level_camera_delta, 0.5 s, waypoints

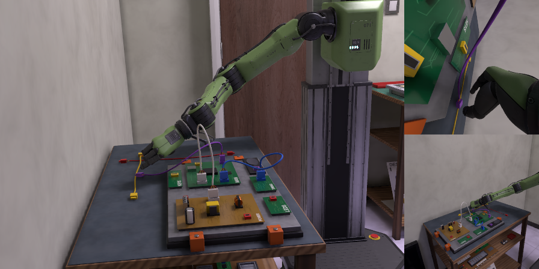R -190 443 1277, -71 64 29, -41 -4 -91, 21, tips 15 22 125, 15 72 125, 6 43 74, -10 41 66. Base. Camera 1271, -1 27 96, 100 5 0

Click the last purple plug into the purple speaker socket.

R478533510497499496501t500500500i500499500m500500500r500500500 B500500500
